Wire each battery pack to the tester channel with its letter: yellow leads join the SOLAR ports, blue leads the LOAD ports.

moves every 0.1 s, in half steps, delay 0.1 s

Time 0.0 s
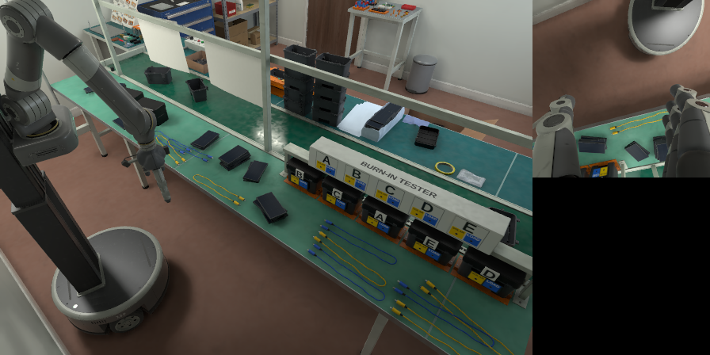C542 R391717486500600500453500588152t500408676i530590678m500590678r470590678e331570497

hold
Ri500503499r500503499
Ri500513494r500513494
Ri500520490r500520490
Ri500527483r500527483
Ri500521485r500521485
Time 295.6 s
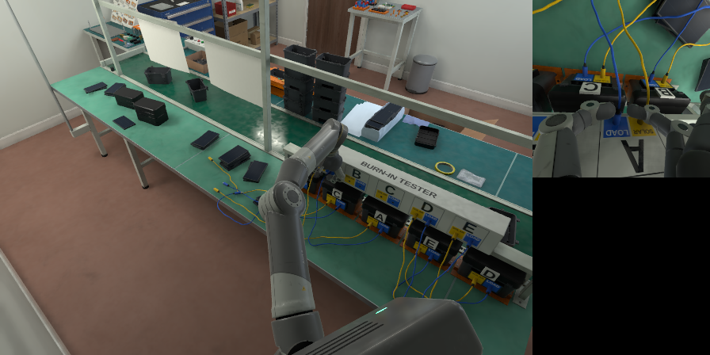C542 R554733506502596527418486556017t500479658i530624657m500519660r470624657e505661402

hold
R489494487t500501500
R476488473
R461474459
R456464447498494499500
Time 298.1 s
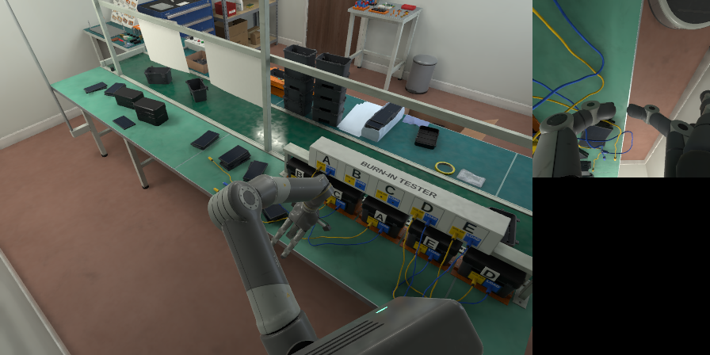C542 R522759455479597513435496424016t500480658i530624657m500519660r470625657e476644384

B502500500
B508500500
B516500500
B525500500
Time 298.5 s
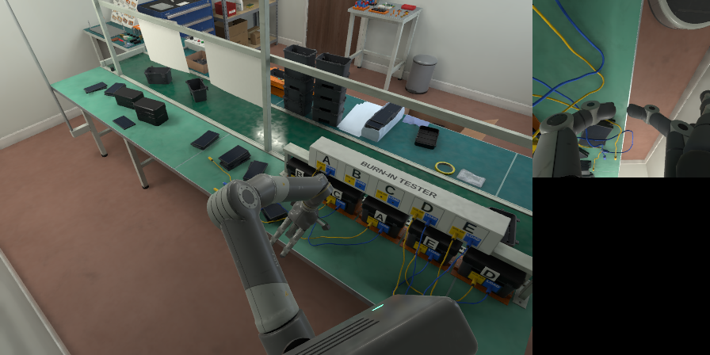C542 R521759457479597513434496425016t500480658i530624657m500519660r470625657e475644385

B534500499
B541500499
B547500499
R500500500 B553500499
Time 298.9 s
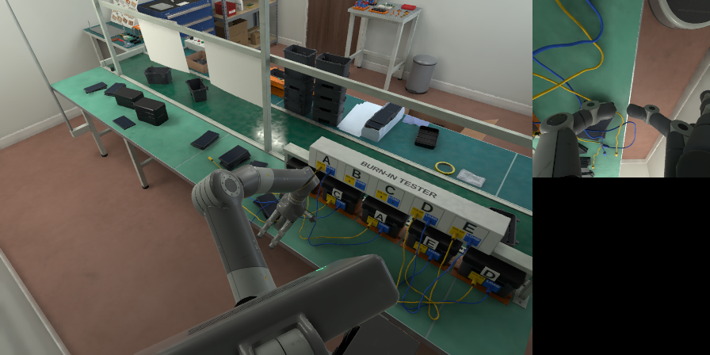C542 R509759467479597513434496425016t500480658i530624657m500519660r470625657e465644395

B559500499
B563500498
B565500498
B567500498
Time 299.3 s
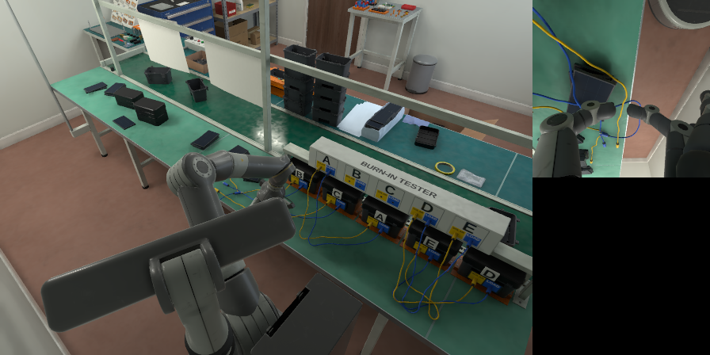C542 R490759485479597513434496425016t500480658i530624657m500519660r470625657e446644412

B568500497
B568500497
B566500498
B563500498
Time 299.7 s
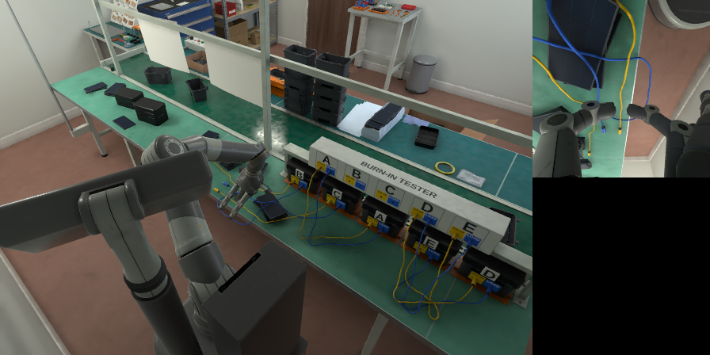C542 R468759505479597514433496426016t500480658i530624657m500519660r470625657e424644433

B559500498
B555500498
B550500498
B543500498
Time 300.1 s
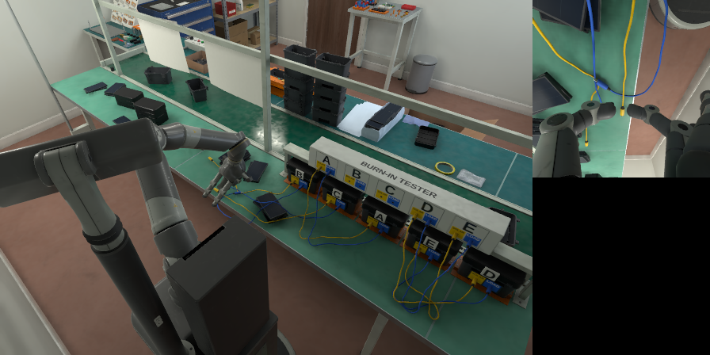C542 R450759523480597514433496426016t500480658i530624657m500519660r470625657e405644451

B536500499
B528500499
B520500499
B511500500
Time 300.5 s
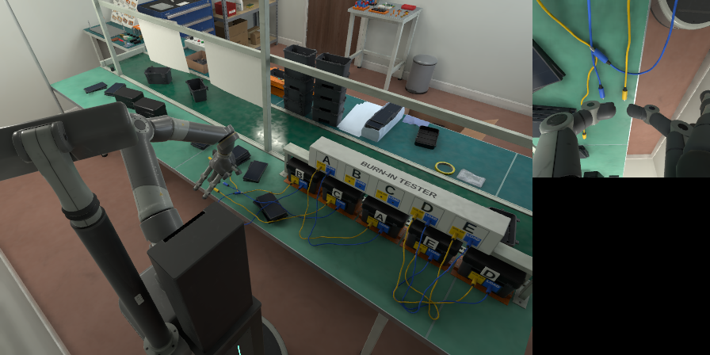C542 R439759533480597514433496426016t500480658i530624657m500519660r470625657e393644462

hold
hold
hold
hold
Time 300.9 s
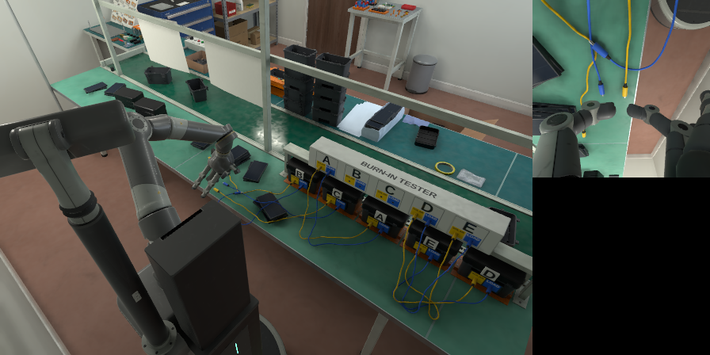C542 R438759534480597514433496426016t500480658i530624657m500519660r470625657e391644464

hold
hold
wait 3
R495520495
R492542490500498500500
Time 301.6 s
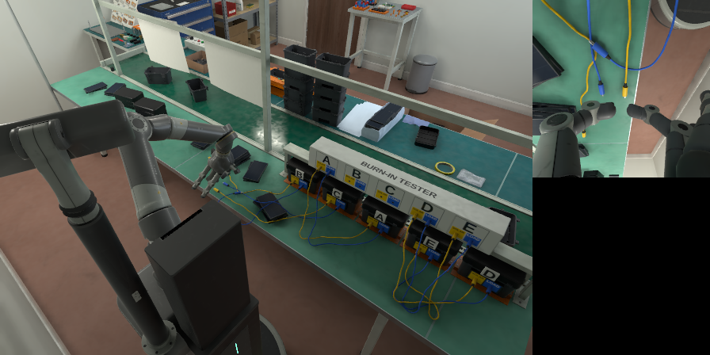C542 R438759534480597514433496426016t500480658i530624657m500519660r470625657e391644464

R489562487
R489570489
R494560492
R499544498
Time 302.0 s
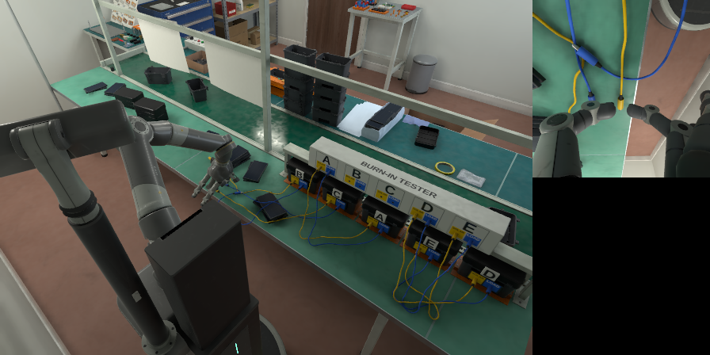C542 R436772531479597513433496426016t500480658i530624657m500519660r470625657e389650467

R498528499
R500516500501498498500
R500506500
hold
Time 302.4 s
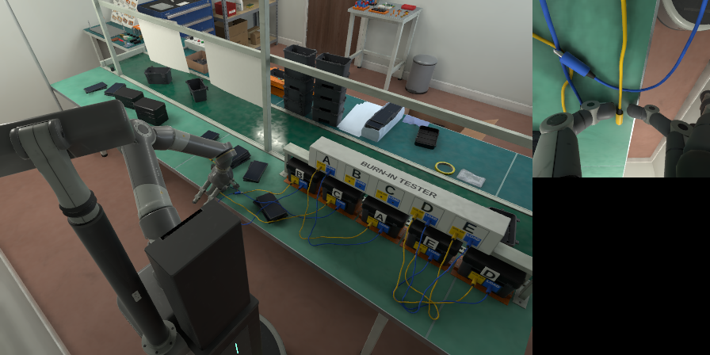C542 R436779531480597513434497425016t500480658i530624657m500519660r470625657e389654470

hold
Rt500504500m500495500
hold
Rt500504500m500495500
Rt500504500m500495500
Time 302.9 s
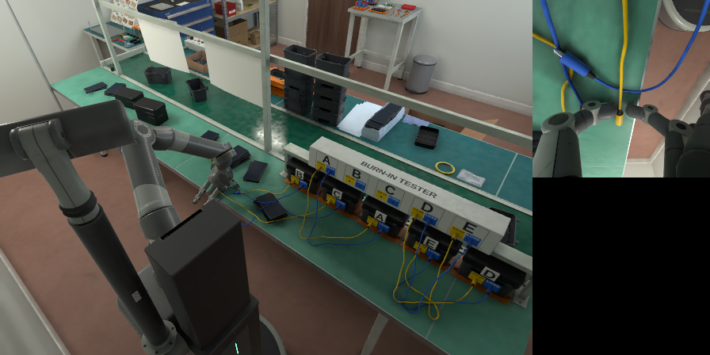C542 R436779531480597513434497425010t500482658i530624657m500516660r470625657e389654470

Rm500495500
Rt500503500m500495500
Rt500504500m500495500
Rt500499500m500499500
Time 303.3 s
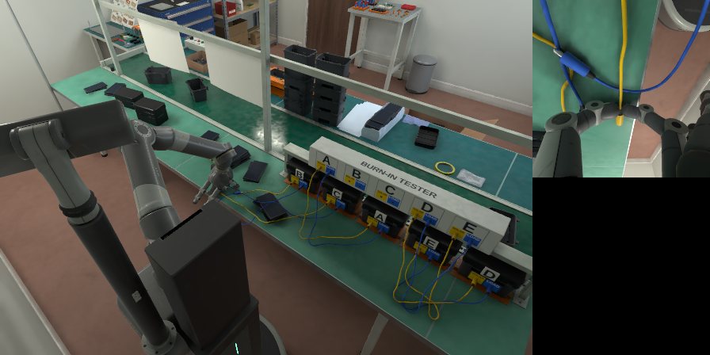C542 R436779531480597513434497425002t500485658i530624657m500510660r470625657e389654470

Rt500503498i500499502m500494497r500497502
Ri500498503r500494505
R500496500i500495505r500494505
R500488500r500495504
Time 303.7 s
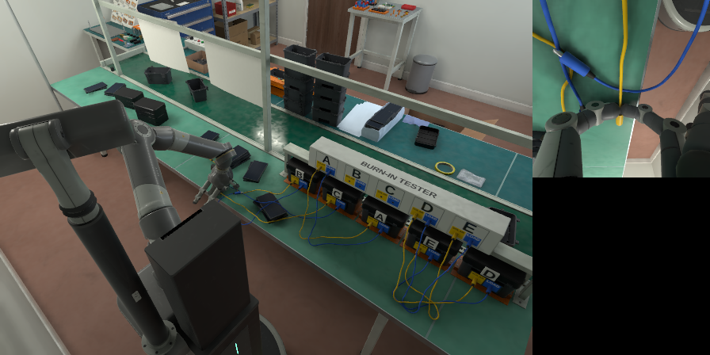C542 R436779531480597513434497425000t500486658i530624657m500509660r470622659e389654470

R500478500i500496503r500494504
R500472500i500497503r500493505
R501462498i500497502r500494504
R500446500i500495504r500495504e496472482
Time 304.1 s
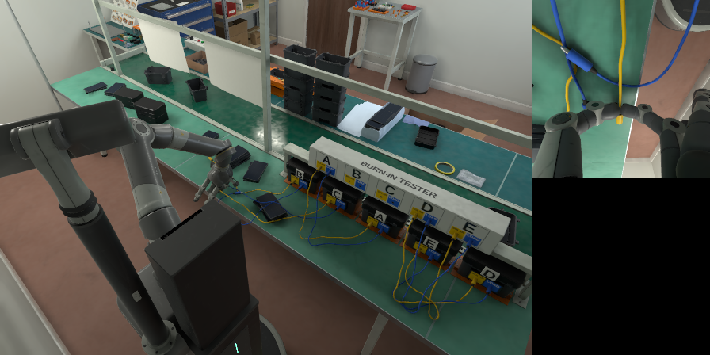C542 R436775531480597513434497425000t500486658i530618663m500509660r470614665e389651468

R500448500i500494504r500496503e496474482
R500466500e499482487
R500484500i500497502r500498501e502492494
R500494500i500496502e501498498
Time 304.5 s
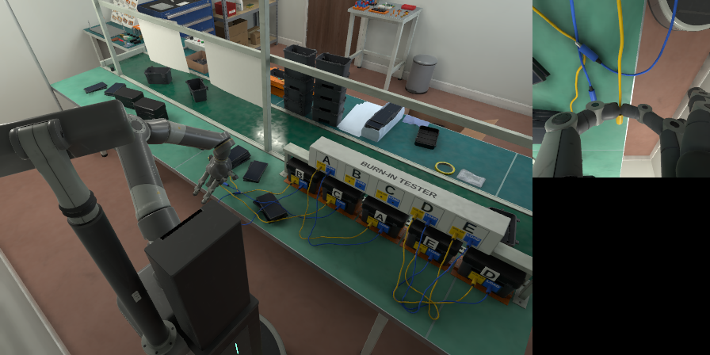C542 R436765531480597514434497425000t500486658i530612667m500509660r470609669e388646464

hold
Ri500497502
hold
hold
R508480492501506502500
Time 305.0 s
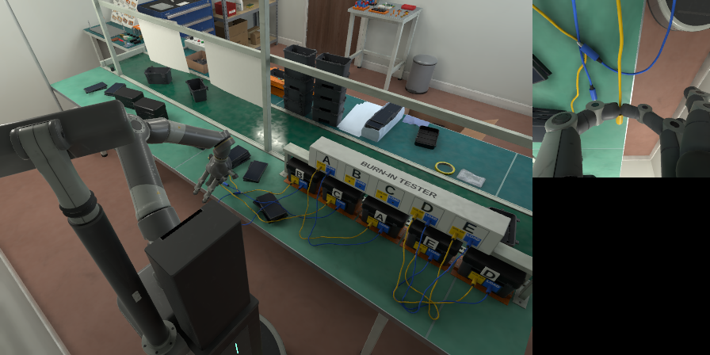C542 R436764531480597513434497425000t500486658i530608670m500509660r470608669e388645464

R520456480501510502500
R532430467503516503500
R540410459505522503500
R543400454505524505500
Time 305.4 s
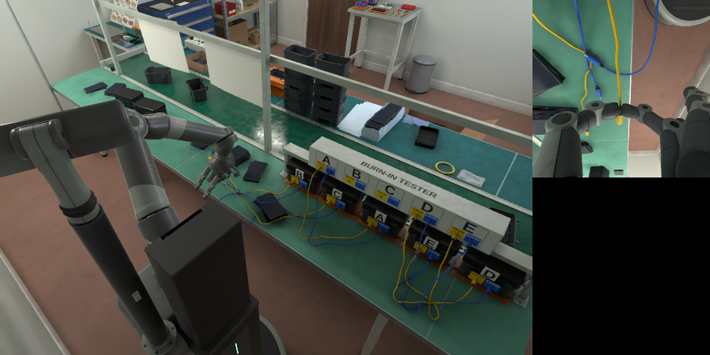C542 R441752526480596518427497432000t500486658i530608670m500509660r470608669e390638459

R546398452505524505500i500501499e513436441
R546398452503524503500i500502498r500502499
R546398450503524503500i500503498r500503498
R555402448505528505500i500504498r500504498
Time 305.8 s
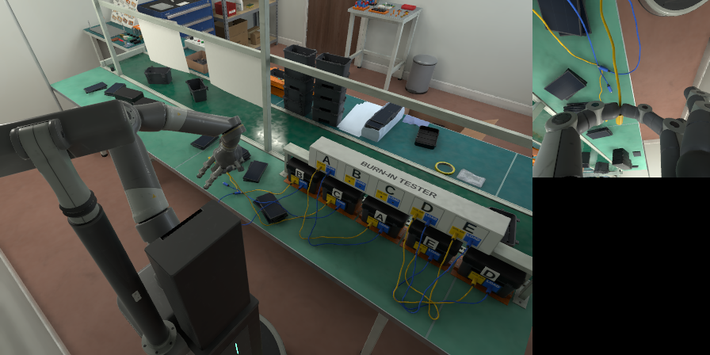C542 R451729515481595526415497447000t500486658i530609669m500509660r470609669e393623446

R564410445505532505500i500504498r500504498
R571418442505536503500i500503498r500503498e508468448
R574424441506538502500
R576426439506540502500r500501499
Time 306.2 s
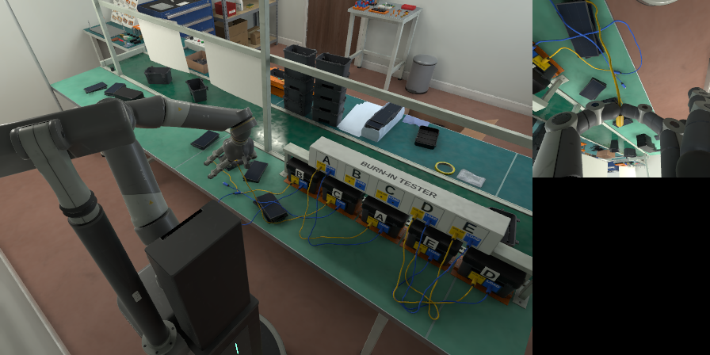C542 R466710503485592535405496470000t500486658i530613666m500509660r470613666e397613432

R580428441505540503500
R584434440504540501500t500504498m500495497
R588442441504538501500i500499501m500494497r500499501
R596464443502534501500i500498501m500494496r500498501
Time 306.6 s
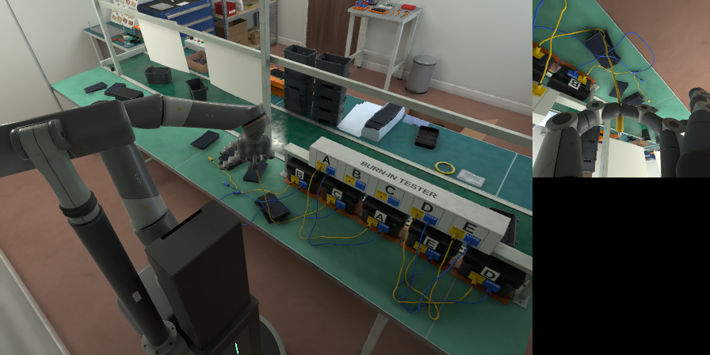C542 R484695490495590542400495500000t500486658i530614666m500508660r470614666e398609425

R604488445498530501500t500505498i500497502m500493496r500497502
R597506453496524501500t500505497i500497502m500492495r500496502
R585514460496518501500t500506497i500496502m500491495r500496502e571484496
R578518465498514501500i500496503m500490495r500496503
